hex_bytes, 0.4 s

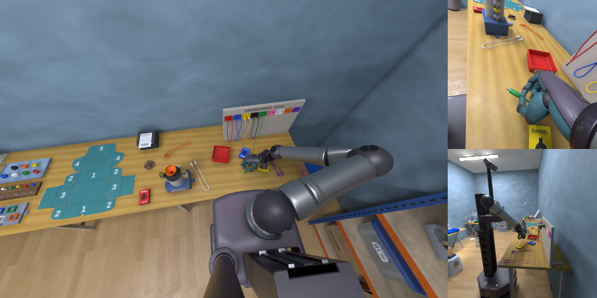R 141 858 363, -14 94 -30, -87 3 49, 0, tips 18 39 106, 19 51 107, 7 46 61, -10 44 55, -22 43 50. Base. Camera 901, 0 86 51, 100 0 0

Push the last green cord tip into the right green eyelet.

7547E051476E8C8DAAFFF8018347CB80A7C17BF80080080F8027FD8107FB800812800800800
